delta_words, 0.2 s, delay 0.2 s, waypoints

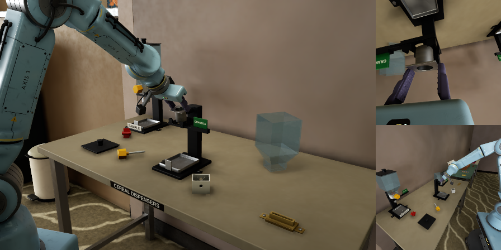R -48 266 1033, 40 76 50, -78 0 63, 50. Base. Camera 1202, 0 31 95, 100 0 0

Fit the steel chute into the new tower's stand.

R left 1 down 4 near 1 close 9 B500500501
